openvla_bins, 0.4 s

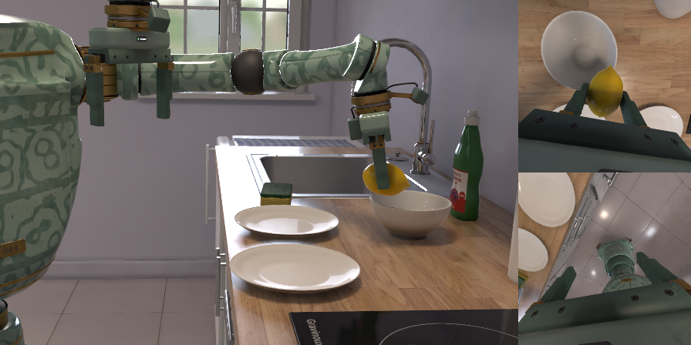R -184 -85 932, -3 98 21, -64 15 -75, 110. L 218 10 1142, 17 97 18, -16 20 -97, 55. Camera 367, 2 -98 -21

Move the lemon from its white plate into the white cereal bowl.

128 128 128 128 128 128 255 161 121 162 129 137 130 121
